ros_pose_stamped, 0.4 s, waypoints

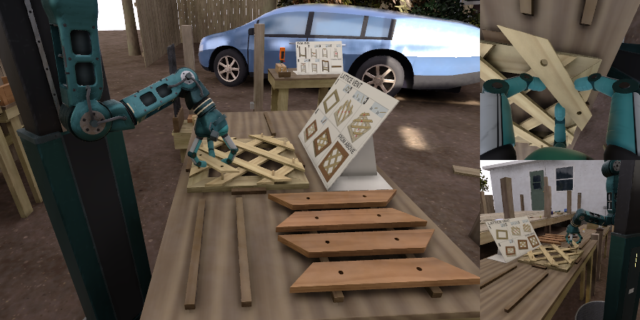R 193 226 920, 1 0 -100, -96 -29 -1, 47, tips 0 -32 138, 29 17 138, -27 15 137. Base. Camera 723 -365 1321, -53 72 -45, 81 59 -1
pose: {position: {x: 0.1928, y: 0.2257, z: 0.9198}, orientation: {x: -0.802, y: 0.598, z: -0.006, w: 0.002}}
gripper: {position: 0.0474}
thumb: {thumb_x: 0.0000, thumb_y: -0.0321, thumb_z: 0.1385}
index: {index_x: 0.0286, index_y: 0.0165, index_z: 0.1379}
middle: {middle_x: -0.0267, middle_y: 0.0154, middle_z: 0.1369}
base: {forward: 0.0000, left: 0.0000, turn_left: 0.000}

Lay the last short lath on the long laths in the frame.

pose: {position: {x: 0.1739, y: 0.2386, z: 0.9104}, orientation: {x: -0.834, y: 0.551, z: -0.001, w: 0.002}}
gripper: {position: 0.0324}
thumb: {thumb_x: 0.0000, thumb_y: -0.0302, thumb_z: 0.1377}
index: {index_x: 0.0237, index_y: 0.0136, index_z: 0.1359}
middle: {middle_x: -0.0247, middle_y: 0.0140, middle_z: 0.1362}
base: {forward: 0.0002, left: 0.0000, turn_left: 0.000}
